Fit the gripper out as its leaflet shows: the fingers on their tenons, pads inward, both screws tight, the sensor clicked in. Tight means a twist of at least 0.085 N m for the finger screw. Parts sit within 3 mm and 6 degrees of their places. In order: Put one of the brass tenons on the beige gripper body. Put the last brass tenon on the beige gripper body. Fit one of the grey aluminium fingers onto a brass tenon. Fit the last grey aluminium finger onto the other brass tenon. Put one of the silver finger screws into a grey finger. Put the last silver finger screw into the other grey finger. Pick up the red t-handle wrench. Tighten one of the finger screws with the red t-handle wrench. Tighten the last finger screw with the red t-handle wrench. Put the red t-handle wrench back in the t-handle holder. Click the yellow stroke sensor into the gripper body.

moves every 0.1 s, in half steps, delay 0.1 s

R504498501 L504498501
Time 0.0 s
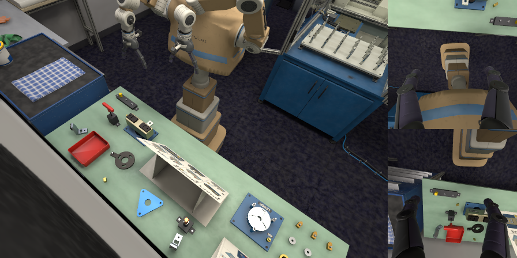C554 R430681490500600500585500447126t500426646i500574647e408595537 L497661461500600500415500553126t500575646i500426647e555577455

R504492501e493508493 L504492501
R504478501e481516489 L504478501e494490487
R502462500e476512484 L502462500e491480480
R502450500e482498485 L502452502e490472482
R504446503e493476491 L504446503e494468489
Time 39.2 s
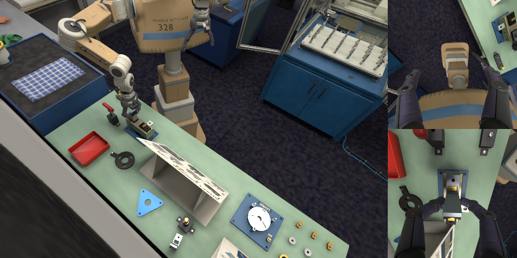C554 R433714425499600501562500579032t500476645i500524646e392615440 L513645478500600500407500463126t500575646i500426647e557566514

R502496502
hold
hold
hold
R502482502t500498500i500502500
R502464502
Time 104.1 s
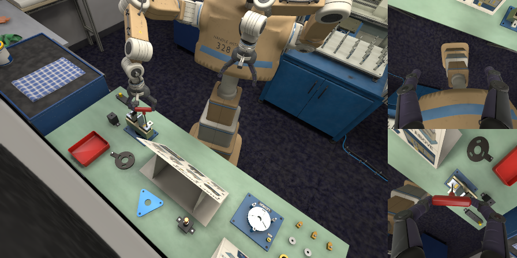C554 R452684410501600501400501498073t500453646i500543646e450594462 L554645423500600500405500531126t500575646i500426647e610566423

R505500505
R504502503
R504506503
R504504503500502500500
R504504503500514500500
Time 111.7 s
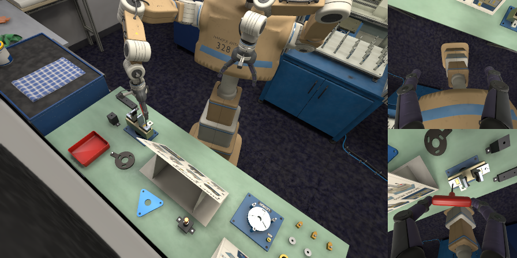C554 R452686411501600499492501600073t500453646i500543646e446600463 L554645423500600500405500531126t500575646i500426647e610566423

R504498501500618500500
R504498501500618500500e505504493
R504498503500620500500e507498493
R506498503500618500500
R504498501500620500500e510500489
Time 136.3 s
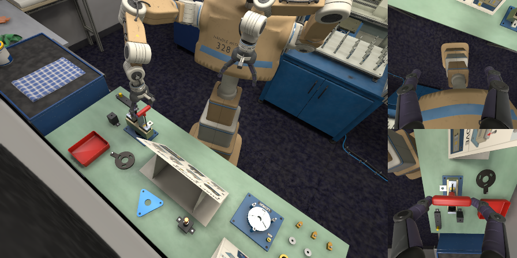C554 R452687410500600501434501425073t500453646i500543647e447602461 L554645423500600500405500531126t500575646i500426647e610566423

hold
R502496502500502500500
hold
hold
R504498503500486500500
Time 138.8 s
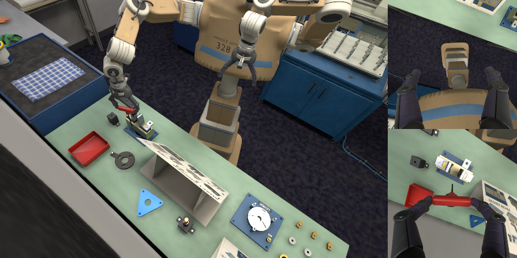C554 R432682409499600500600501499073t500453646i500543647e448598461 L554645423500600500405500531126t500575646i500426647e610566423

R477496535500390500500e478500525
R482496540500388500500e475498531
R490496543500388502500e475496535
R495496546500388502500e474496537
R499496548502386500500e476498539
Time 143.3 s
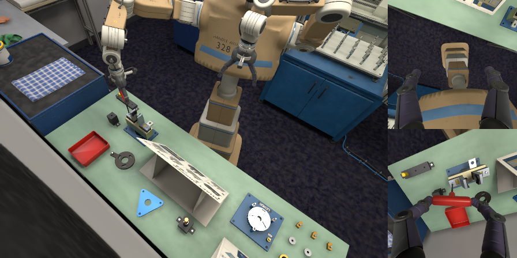C554 R426686430498600500532501405073t500453646i500543647e433602481 L554645423500600500405500531126t500575646i500426647e610566423

R502498502500616500500
R502498500498614500500e501504496
R502498502498614500500e501500496
R502496502498606500500
R504492503500560500500
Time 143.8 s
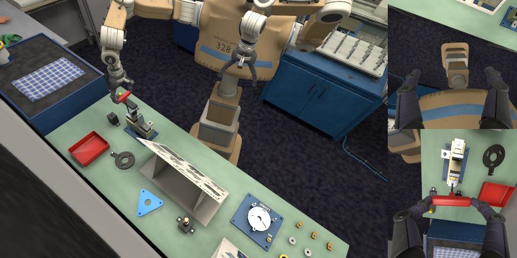C554 R426686431500600501425501434073t500453646i500543647e434602481 L554645423500600500405500531126t500575646i500426647e610566423

R504488503500506500500
R504486501498482502500
R504488503498474502500
R504492503500440500500e507488493
R504494501500404500500e509484491
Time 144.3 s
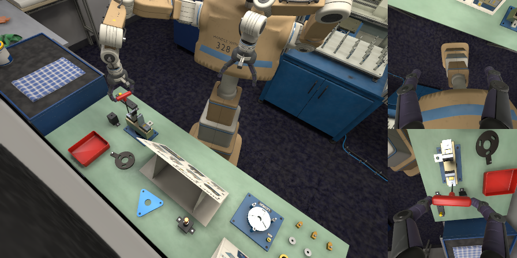C554 R426684431500600501432500426073t500453646i500543647e434601481 L554645423500600500405500531126t500575646i500426647e610566423

R504496501500386500500
R506496503500386502500
R504496503500384502500
R504496503500384500500
R506496503502382500500
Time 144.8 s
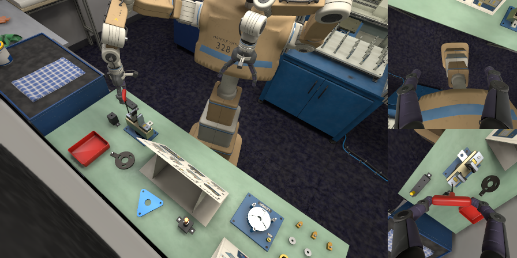C554 R426684430499600500530500405073t500453646i500543647e435598482 L554645423500600500405500531126t500575646i500426647e610566423

R506496501500384502500
R504496503500386502500
R504496503500384500500e498504500
R504496503500384500500
R503498505500386500500e498506498
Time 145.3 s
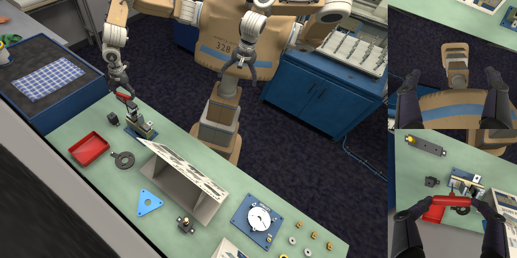C554 R426684430499600499599501484073t500453646i500543647e435597483 L554645423500600500405500531126t500575646i500426647e610566423

R503496505500386502500
R503496505500384502500e500504498
R504496503500384502500
R504496503500386500500e501504494
R504494503500384500500
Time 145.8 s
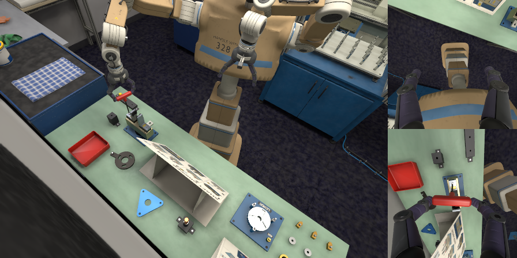C554 R426684431501600498551501586073t500453646i500543647e434597483 L554645423500600500405500531126t500575646i500426647e610566423

R502496502500386502500
R502496502500384502500e503502490
R502496502500386500500
R502498502500382500500e503502490
R502496502500382502500e501506490
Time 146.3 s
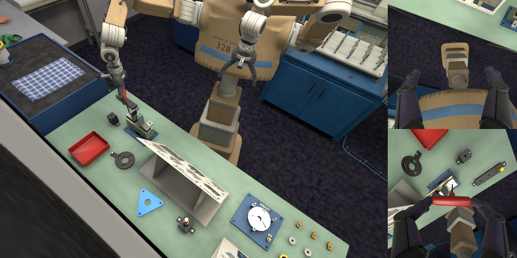C554 R426684431502600500447501585073t500453646i500543647e435597482 L554645423500600500405500531126t500575646i500426647e610566423

R502496502500384502500
R504496501500390500500
R504496501500432500500
R502496502500476500500
hold
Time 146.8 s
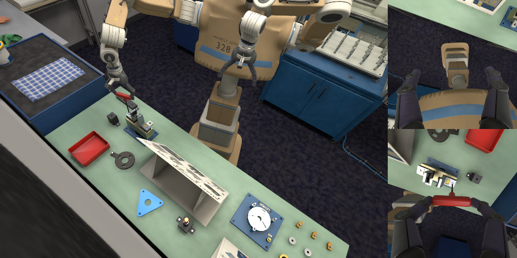C554 R426684431501600501404501528073t500453646i500543647e436596481 L554645423500600500405500531126t500575646i500426647e610566423

R504496503
hold
hold
R504502503
R504508503
R504506503498504502500e494518497
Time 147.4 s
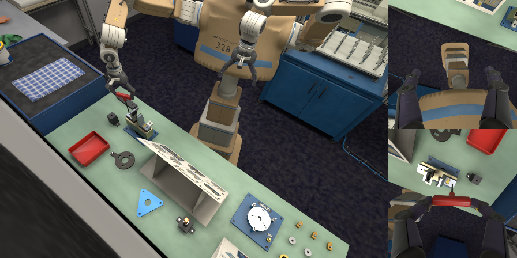C554 R426685431501600501404501528073t500453646i500543647e435597481 L554645423500600500405500531126t500575646i500426647e610566423

R504500503498514502500
R506498503500554500500
R506498503500596500500
R504498503500616500500
R504498503500618500500e498508498
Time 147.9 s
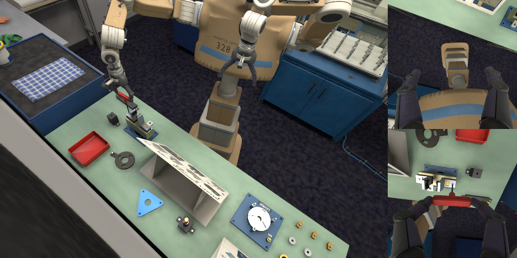C554 R426686431501600499437501578073t500453646i500543647e433601483 L554645423500600500405500531126t500575646i500426647e610566423

R506498503500620500500
R506498503500618500500
R504498503498616500500
R504498501498620500500e501504496
R504496501500618500500e505494491
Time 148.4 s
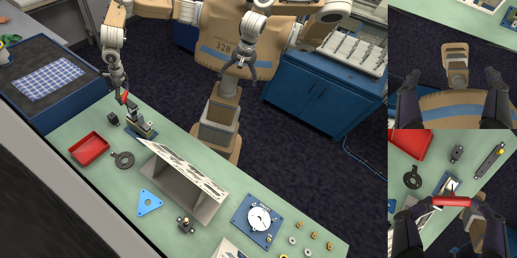C554 R426686431500600498543502590073t500454646i500543646e432603483 L554645423500600500405500531126t500575646i500426647e610566423

R504496501500620500500
R504498501500618500500e503500492
R504498501500618500500e505496493
R504496501500618500500
R504498501498618500500e503500492
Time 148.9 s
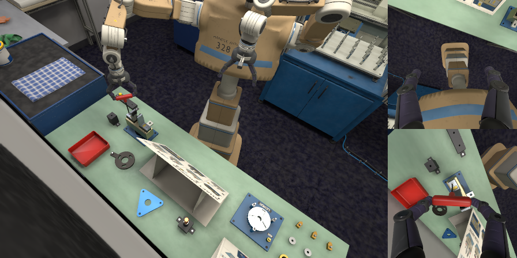C554 R427686431499600500600501502073t500453646i500543647e433603482 L554645423500600500405500531126t500575646i500426647e610566423

R502498500498620500500
R502496502500620500500e505496491
R502498502500616498500
R502498500500620500500e505496491
R502498502500618500500
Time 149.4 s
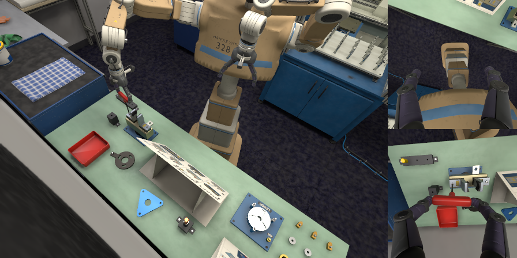C554 R426686430499600501544501410073t500453646i500543647e434602481 L554645423500600500405500531126t500575646i500426647e610566423

R504498503498618500500e501502496
R504496503498618500500e503498496
R502496502498616500500
R502498502500620500500e500504498
R502496502500608500500
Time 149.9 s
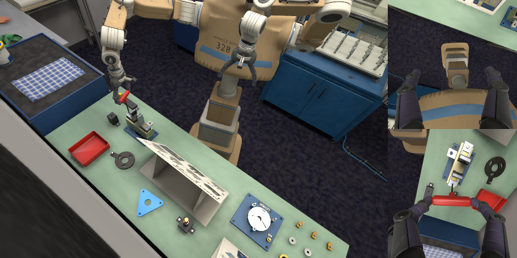C554 R426686431500600501449501414073t500453646i500543647e434602481 L554645423500600500405500531126t500575646i500426647e610566423

R504492503500560500500
R504488503498508500500
R504486503498484502500e504488499
R504488503500474502500
R504492501500440500500
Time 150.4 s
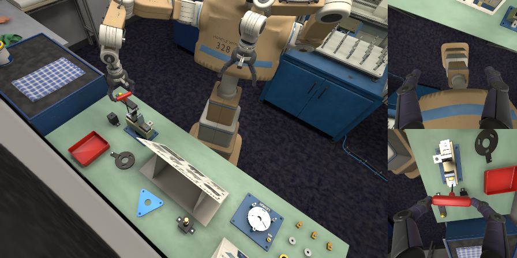C554 R426684431500600501428500430073t500453646i500543647e434601481 L554645423500600500405500531126t500575646i500426647e610566423

R504494501500404500500
R504496501500388500500
R506496503500384500500
R506496503500384502500
R504496503500384502500e507486495
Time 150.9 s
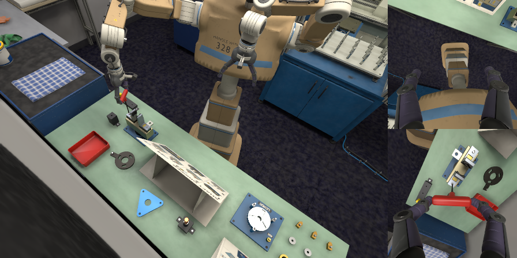C554 R426684430500600500509501400073t500453646i500543647e435599482 L554645423500600500405500531126t500575646i500426647e610566423

R504496503500384500500
R506496501500386500500
R506496503500384502500e501502496
R504496503500382502500
R503496505500384500500
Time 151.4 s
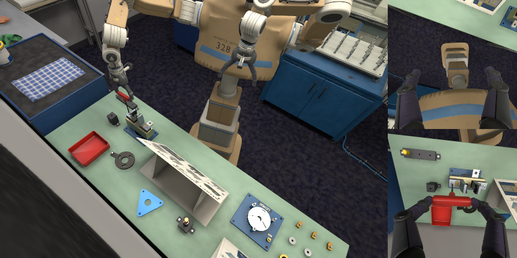C554 R426684430499600499596501473073t500453646i500543647e435597482 L554645423500600500405500531126t500575646i500426647e610566423

R504496503500384500500e498506498
R504496503500382502500
R503498505500384502500e499508496
R503496505500386502500
R501496504500382502500e501504494
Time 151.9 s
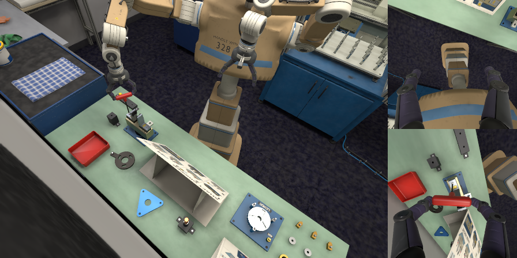C554 R427684431500600499576501565073t500453646i500543647e434597483 L554645423500600500405500531126t500575646i500426647e610566423

R502496502500384500500
R504496503502384500500e503502492
R504496503500384502500
R502496502500386502500
R502496502500384500500e503502490
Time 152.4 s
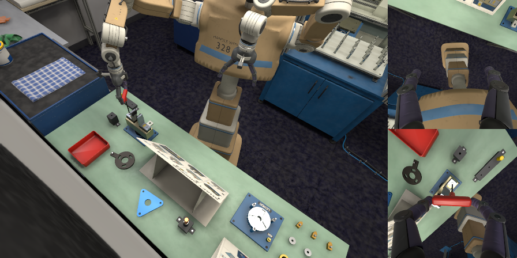C554 R426684431500600499467501594073t500453646i500543647e435596483 L554645423500600500405500531126t500575646i500426647e610566423

R502496502500386500500
R502496502500386500500
R502496500500392500500
R504496501500434500500
R504496503500476500500
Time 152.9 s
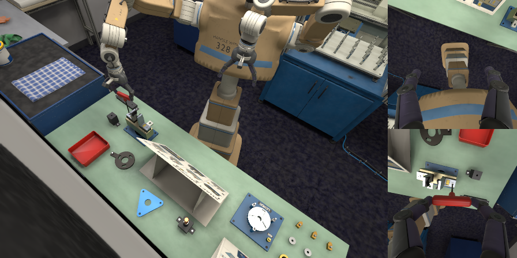C554 R426684431501600500405501530073t500453646i500543647e436595481 L554645423500600500405500531126t500575646i500426647e610566423

hold
hold
hold
Re496510497
R504500503
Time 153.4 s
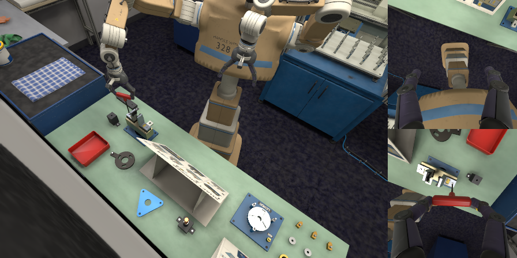C554 R426684431501600500404501528073t500453646i500543647e436596482 L554645423500600500405500531126t500575646i500426647e610566423

R504504503500500502500
R504504501e496516497
R504502503500502500500e496516497
R501502504500514500500e499510496
R504498503500554500500
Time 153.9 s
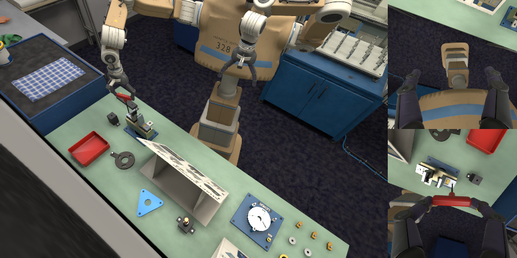C554 R426686431501600500405501532073t500453646i500543647e434599482 L554645423500600500405500531126t500575646i500426647e610566423

R504498503500596500500
R504498503500614500500e498508500
R504496503500620500500
R506496503500618500500
R506498503500618500500
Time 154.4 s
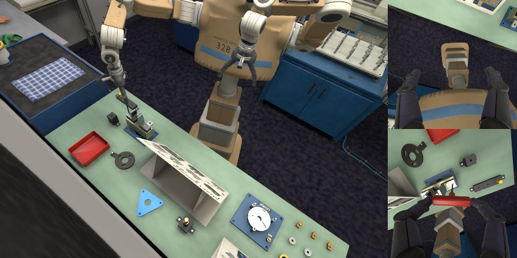C554 R426686431501600499478501598073t500453646i500543647e433602483 L554645423500600500405500531126t500575646i500426647e610566423

R506498501500618500500
R506498501500618500500e501504494
R504498501500618500500e505492495
R504496501500618500500
R504496501500620500500e501506494
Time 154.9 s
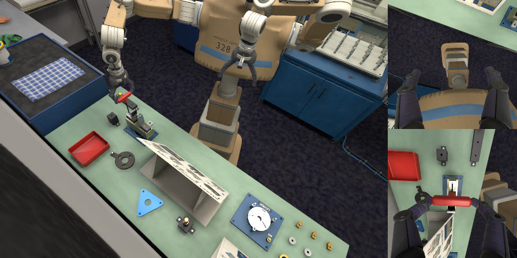C554 R427686431500600499578501563073t500453646i500543647e433603483 L554645423500600500405500531126t500575646i500426647e610566423

R502498500500618500500e503498494
R502498500500618500500
R504496501500620500500e505496491
R504496501500618500500
R502496502498618500500e503498492
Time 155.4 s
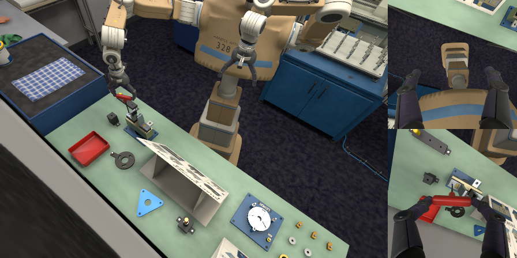C554 R426686430499600500586501449073t500453646i500543647e433602482 L554645423500600500405500531126t500575646i500426647e610566423

R502498502498618500500
R504498503500620500500e503502494
R504496503500618500500e505496491
R502496502498618500500
R502498502498618500500e503498494
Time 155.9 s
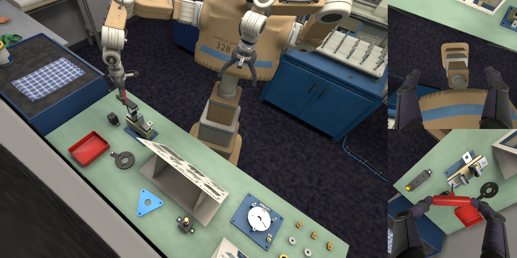C554 R426686430499600501502501400073t500453646i500543647e433603481 L554645423500600500405500531126t500575646i500426647e610566423

R502498502498618498500
R502496502498618500500
R502496502500608500500e501504496
R502492502500558500500
R504488503500506500500e507486497
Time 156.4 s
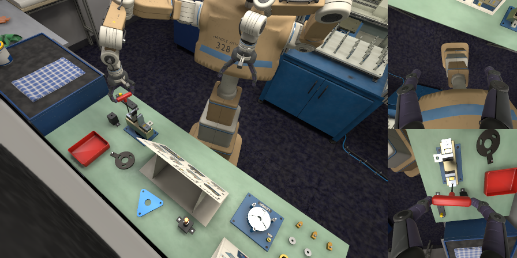C554 R426686431501600501421501438073t500453646i500543647e433603481 L554645423500600500405500531126t500575646i500426647e610566423

R506486501498484502500
R504486503498474502500
R504492503500440500500
R504496501502404500500
R504496501500390502500
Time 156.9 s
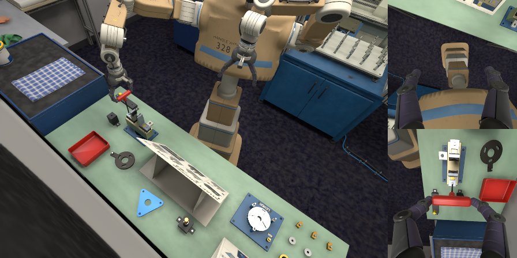C554 R426685431500600501457501410073t500453646i500543647e434600481 L554645423500600500405500531126t500575646i500426647e610566423

R504496501500386502500
R504496503500384500500
R506496503500384500500e507486493
R506496503502384502500
R506496503500386502500e503496496
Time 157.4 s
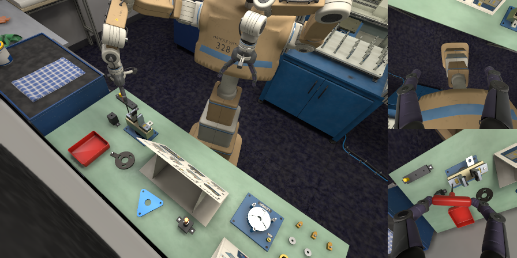C554 R426684430499600500560501420073t500453646i500543647e435597481 L554645423500600500405500531126t500575646i500426647e610566423

R504496503500386500500
R503496505500386500500e498506498
R504496503500382502500
R504496503500382502500e498506498
R504496503502384502500
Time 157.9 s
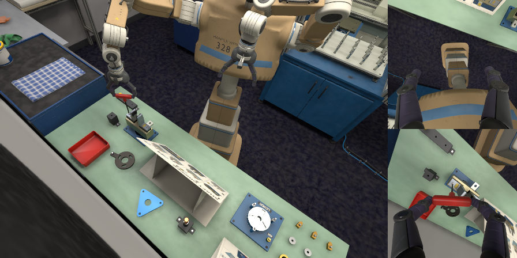C554 R426684430499600498599501516073t500453646i500543647e435597483 L554645423500600500405500531126t500575646i500426647e610566423

R503496505502386502500e501504496
R504496503500382500500
R503496505500384500500e500502498
R502496502500384502500
R502496502500384502500e501504494
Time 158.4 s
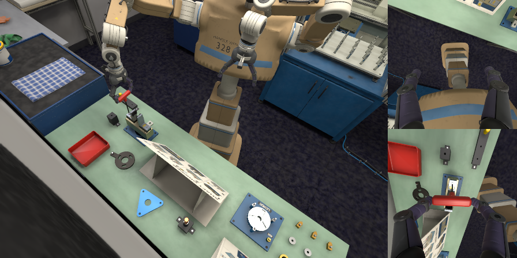C554 R426685431500600498532501595073t500453646i500543647e435597483 L554645423500600500405500531126t500575646i500426647e610566423

R504496503500382500500
R503498505500386500500
R502496502500384502500e501504490
R502496500500384502500
R502496502500384500500e504502488
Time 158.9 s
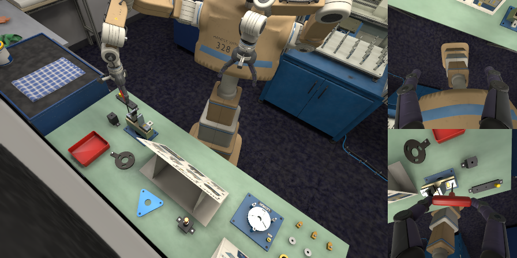C554 R426685431501600499431501572073t500453646i500543647e435597483 L554645423500600500405500531126t500575646i500426647e610566423

R502496502500392500500
R504496503500430502500
hold
R504496501500496500500
hold
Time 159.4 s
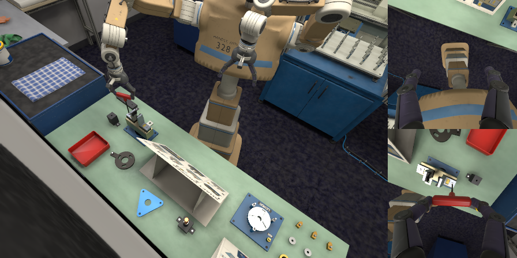C554 R426684431501600500404501528073t500453646i500543647e435596482 L554645423500600500405500531126t500575646i500426647e610566423

hold
hold
R504502503
R504506503
R504506503500504500500
R504500503500516500500
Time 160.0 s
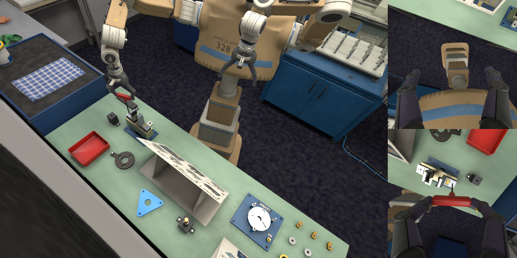C554 R426686431501600500404501528073t500453646i500543647e435597482 L554645423500600500405500531126t500575646i500426647e610566423

R504498503500556500500
R504498503500596500500
R504498503500614500500
R506498503500618500500
R504496501500618500500
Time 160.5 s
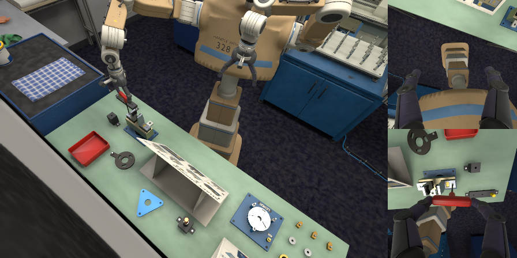C554 R426686431501600499447501585073t500453646i500543647e433601483 L554645423500600500405500531126t500575646i500426647e610566423

R504496501500618500500
R506498501500616500500e501504496
R506498501500620500500
R504496501500620500500e503502494
R502496502500616500500e503500494
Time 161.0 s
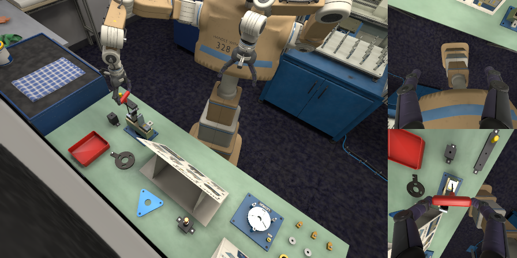C554 R427686431500600499553501585073t500453646i500543647e433603482 L554645423500600500405500531126t500575646i500426647e610566423

R504496501500620502500
R504498501500620502500e503500492
R504498501500618500500
R504496503500620500500e505494491
R502496502500620500500
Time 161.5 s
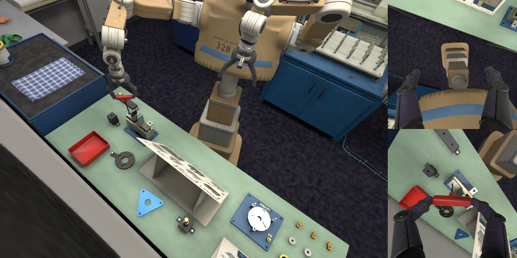C554 R426686430499600500598501479073t500453646i500543647e433602482 L554645423500600500405500531126t500575646i500426647e610566423

R502496500498618500500e503500492
R502498502498618500500e503500492
R504496503500618500500
R504496503500618500500e503502490
R502498502500618500500
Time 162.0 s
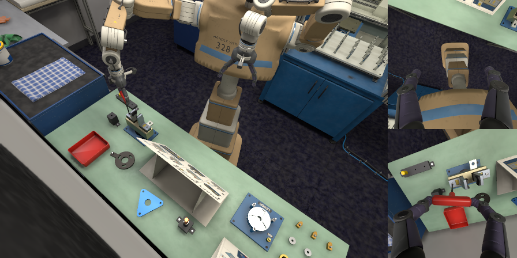C554 R426686430499600501535501406073t500453646i500543647e434603481 L554645423500600500405500531126t500575646i500426647e610566423

R502496502498620500500e503496494
R502496502498620500500
R504496503500616500500e501506496
R504496503500608500500e503498496
R504492503
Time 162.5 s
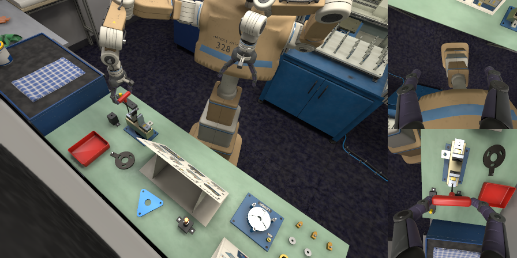C554 R426686430501600501425501433073t500453646i500543647e434602481 L554645423500600500405500531126t500575646i500426647e610566423

R504486503500508502500
R504486503498484502500
R504488503498474500500
R504492503500440500500
R504496501502404500500
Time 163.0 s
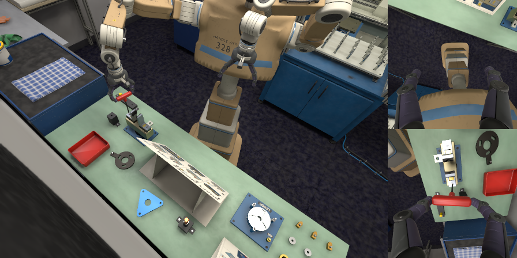C554 R426685430500600500439500421073t500453646i500543647e434601482 L554645423500600500405500531126t500575646i500426647e610566423

R504496501502388500500e510488489
R504496501500384500500
R504496503500382500500
R506496503500386500500
R506496503500388500500
